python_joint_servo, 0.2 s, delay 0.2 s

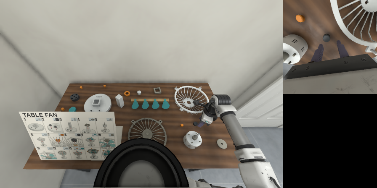R joints 105 72 -95 105 -109 90 -59, 543 -371 43, 0 0 -100, 86 -51 0, 44. Torso joints 674. Base. Head 0 52. Camera 245 0 699, 62 0 -78, 0 -100 0
arm.servo_j([1.837, 1.250, -1.657, 1.825, -1.906, 1.575, -1.037])
arm.gripper.move(0.044)
torso.move(0.674)
base.move(0.000, 0.000, 0.000)
head.move(-0.001, 0.900)

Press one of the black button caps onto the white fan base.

arm.servo_j([1.836, 1.219, -1.707, 1.843, -1.949, 1.544, -1.003])
head.move(-0.003, 0.898)
